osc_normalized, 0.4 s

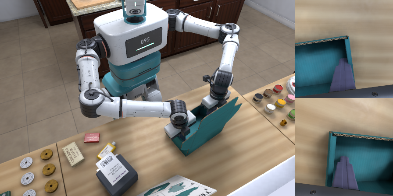R 518 -58 15, 3 22 -97, 5 97 22, 0. L 517 111 42, 1 1 -100, 2 100 1, 0. Base. Camera 802 -448 826, -54 37 -75, 58 82 -1

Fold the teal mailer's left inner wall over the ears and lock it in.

[0.015, -0.028, 0.389, -0.004, -0.001, 0.061, 1.00, -0.001, -0.069, 0.272, -0.009, -0.008, -0.005, 1.00, 0.000, 0.000, 0.000]
